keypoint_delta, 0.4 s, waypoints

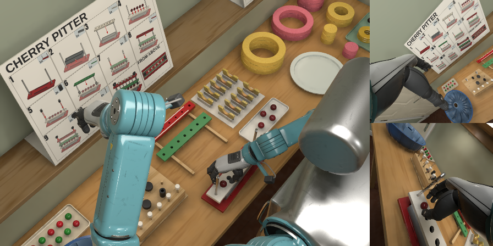R 118 1295 708, -7 100 0, -100 -7 6, 31, tips 15 23 124, 24 69 126, 6 69 126. L -140 766 501, 0 100 0, 76 0 -65, 96, tips 15 12 123, 21 -106 124, 4 -106 125. Base. Camera 1383, 0 82 58, 100 0 0

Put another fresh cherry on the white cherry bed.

R534474642495500505504501492t500501500i500500500m500500500 L500500500 B500500500
